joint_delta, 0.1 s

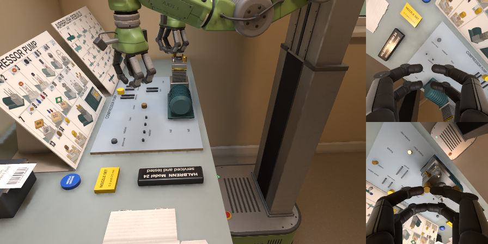R joints -25 -24 49 96 118 153 6, 391 -44 999, 8 8 -99, -71 71 0, 10, tips 19 -13 131, 18 13 131, -18 6 130, -18 -6 129. L joints 6 -14 66 60 120 148 -115, 490 238 1007, 0 0 -100, 65 -76 0, 15, tips 19 15 131, 18 -16 131, -18 -15 130, -18 15 130. Torso joints 827. Base. Camera 390 846 1278, -4 -83 -55, -100 5 0

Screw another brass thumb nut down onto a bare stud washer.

R488523451533459500782490t500507496i500490495m500493496r500507496 L500502493503504495505500t500500500i500500500m500501500r500500500 T503
